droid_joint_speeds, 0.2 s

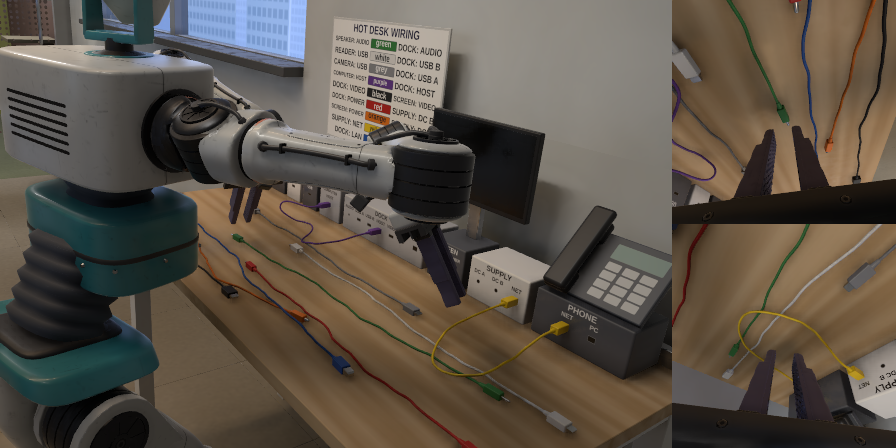R joints 119 85 -124 132 -118 100 -59, 347 -472 856, 13 -48 -87, 97 25 0, 23. L joints 94 8 -104 103 81 -105 162, 408 93 822, 19 46 -86, -93 38 0, 23. Torso joints 275. Base. Camera -480 -869 1284, 74 58 -34, 63 -77 6

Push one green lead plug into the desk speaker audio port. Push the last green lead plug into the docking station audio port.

[-0.06, 0.78, 0.12, -0.14, -0.29, 0.11, -0.33, 0.82, 0.00, 0.00, -0.01, 0.00, -0.01, 0.01, 0.00, 0.82, 0.003, 0.000, 0.000, 0.00]
